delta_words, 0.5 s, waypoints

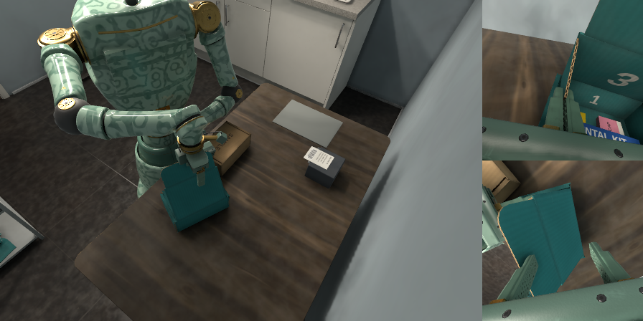R -111 707 502, -1 100 -1, 50 0 -87, 76. L -68 842 585, 55 28 -79, -81 -5 -59, 2. Base. Camera 945, 3 79 61, 100 -4 0

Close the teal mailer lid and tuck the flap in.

R left 16 down 60 away 26 tipaway 0 L left 1 tipaway 0 close 2 B500500500
